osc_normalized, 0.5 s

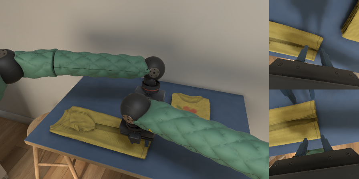R 659 -88 85, 21 2 -98, 10 -99 1, 44. L 787 -72 86, -20 -1 -98, 10 -99 -1, 41. Camera 239 -243 669, 73 30 -61, 38 -92 0

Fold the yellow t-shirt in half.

[0.002, 0.004, -0.027, 0.003, 0.015, -0.026, 0.21, -0.003, -0.030, -0.042, -0.018, 0.004, -0.031, 0.25]
